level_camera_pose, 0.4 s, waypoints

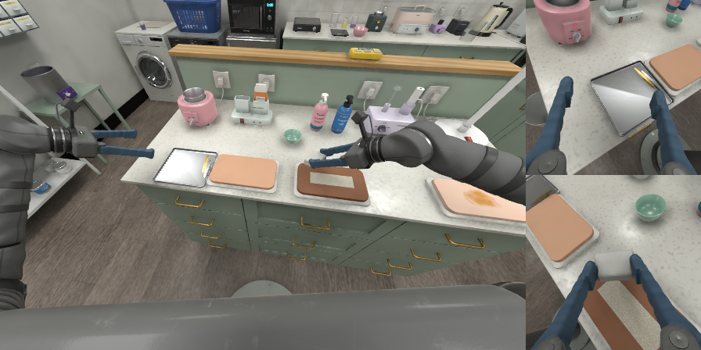R 191 425 407, -54 68 49, 69 1 73, 53. L -406 393 443, 58 57 58, 71 0 -70, 124. Camera 530, 0 79 62, 100 0 0
R548606352446568549569501573053 L399598361558557558571500430124

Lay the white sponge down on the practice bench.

R578608348458560568586501552053 L399598361557558558571500430124
